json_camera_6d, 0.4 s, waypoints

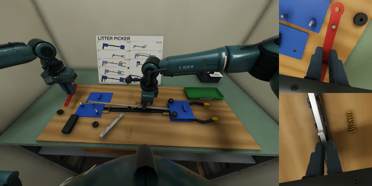R 23 62 503, -10 73 68, 4 -68 73, 7. L -340 -6 510, 0 70 71, -99 7 -7, 13. Base. Head 2 43. Camera 442, 0 -73 -68
{"right": {"position": [0.023, 0.062, 0.503], "rotation": [-0.995, -0.095, -0.038, 0.037, -0.678, 0.734], "gripper": 0.007}, "left": {"position": [-0.340, -0.006, 0.510], "rotation": [0.100, 0.709, -0.698, -0.995, 0.071, -0.071], "gripper": 0.013}, "base": [0.000, 0.000, 0.000], "head": [0.041, 0.751]}

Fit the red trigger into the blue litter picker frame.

{"right": {"position": [0.022, 0.062, 0.503], "rotation": [-0.995, -0.090, -0.036, 0.035, -0.679, 0.733], "gripper": 0.000}, "left": {"position": [-0.322, 0.005, 0.487], "rotation": [0.830, 0.391, -0.397, -0.557, 0.583, -0.592], "gripper": 0.000}, "base": [0.000, 0.000, 0.000], "head": [0.046, 0.750]}
